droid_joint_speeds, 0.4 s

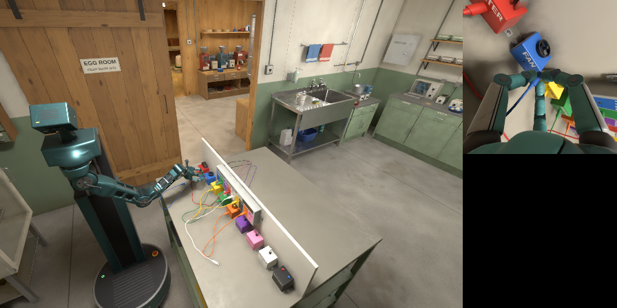R joints -96 33 88 31 -87 57, -30 625 959, -1 82 -58, 87 29 41, 11, tips 0 -15 152, 10 6 150, -13 7 152. Torso joints 644. Base. Camera 1079 210 1943, -71 42 -56, 49 87 3

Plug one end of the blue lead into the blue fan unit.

[0.02, 0.17, -0.39, 0.02, 0.18, -0.13, 0.95, 0.000, 0.003, -0.001, 0.000, 0.000, 0.000, -0.003, 0.000, 0.001, 0.000, 0.000, 0.000, 0.000]
